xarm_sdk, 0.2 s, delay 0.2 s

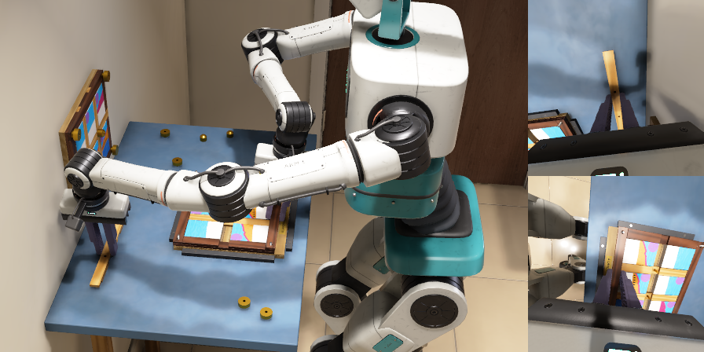R 280 22 40, 12 0 -99, 99 0 12, 19. L 627 161 24, 0 -23 -97, 100 0 0, 19. Base. Camera 174 1424 1207, 8 -79 -60, -99 -11 1
right.set_servo_cartesian([279.9, 22.1, 39.7, 172.9, 0.2, 90.1])
right.set_gripper_position(125)
left.set_servo_cartesian([627.0, 161.4, 23.8, -180.0, 13.0, 90.1])
left.set_gripper_position(124)
base.move(0.0, 0.0, 0.0)

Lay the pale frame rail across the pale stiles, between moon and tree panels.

right.set_servo_cartesian([278.4, 17.8, 37.5, 173.0, 0.1, 90.0])
right.set_gripper_position(58)
left.set_servo_cartesian([626.8, 161.5, 24.1, -180.1, 13.0, 90.1])
left.set_gripper_position(60)
